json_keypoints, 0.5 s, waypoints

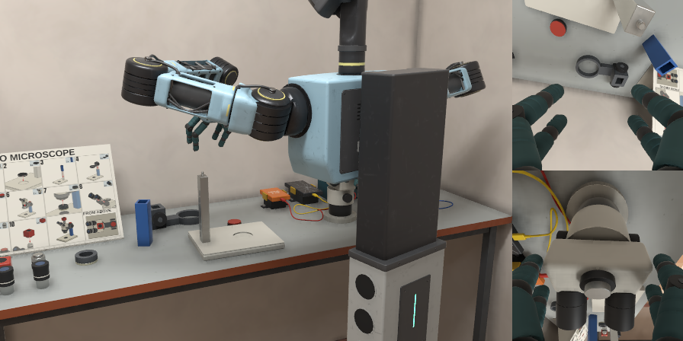R 358 -294 145, 11 41 -91, -97 26 0, 112, tips 19 -63 132, 19 64 132, -19 62 132, -19 -63 132. L 475 144 298, 43 0 -90, 0 100 0, 67, tips 19 41 131, 19 -42 131, -19 -42 131, -19 42 131. Base. Camera -840 938 607, 78 -58 -25, -60 -80 -1
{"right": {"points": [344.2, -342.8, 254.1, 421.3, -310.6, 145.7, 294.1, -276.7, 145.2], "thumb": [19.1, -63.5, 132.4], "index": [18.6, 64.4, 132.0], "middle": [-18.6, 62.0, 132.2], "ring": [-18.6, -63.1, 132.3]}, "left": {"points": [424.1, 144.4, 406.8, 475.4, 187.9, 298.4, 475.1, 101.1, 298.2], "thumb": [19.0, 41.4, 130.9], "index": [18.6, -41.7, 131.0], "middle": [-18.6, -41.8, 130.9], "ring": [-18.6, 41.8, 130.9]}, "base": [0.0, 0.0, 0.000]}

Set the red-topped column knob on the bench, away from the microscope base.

{"right": {"points": [336.6, -344.8, 339.4, 417.3, -323.5, 231.0, 295.6, -273.0, 230.4], "thumb": [19.2, -64.6, 131.8], "index": [18.6, 64.5, 131.6], "middle": [-18.6, 64.9, 131.2], "ring": [-18.6, -65.0, 131.3]}, "left": {"points": [447.7, 93.5, 298.2, 503.9, 130.9, 189.8, 493.3, 44.1, 189.6], "thumb": [19.0, 41.6, 130.9], "index": [18.6, -42.1, 131.0], "middle": [-18.6, -42.2, 130.9], "ring": [-18.6, 42.1, 130.9]}, "base": [0.0, -0.2, 0.000]}
